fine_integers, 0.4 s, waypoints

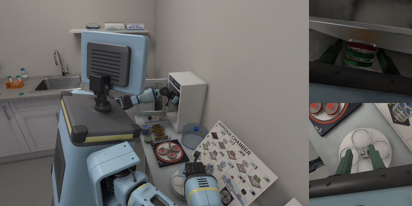R 394 -239 115, 36 45 -81, 76 -65 -2, 37. L 762 206 208, 70 -53 -48, 60 80 -1, 80. Base. Camera -72 -628 850, 47 74 -49, 85 -53 2
39423,-23851,11464,-25079,-11490,-7880,3748,76242,20585,20774,6596,19886,-4050,7986,0,0,0

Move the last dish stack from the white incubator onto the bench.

39404,-23828,11475,-25075,-11491,-7883,3748,76423,20484,20826,6658,19850,-4055,5385,19,-51,1
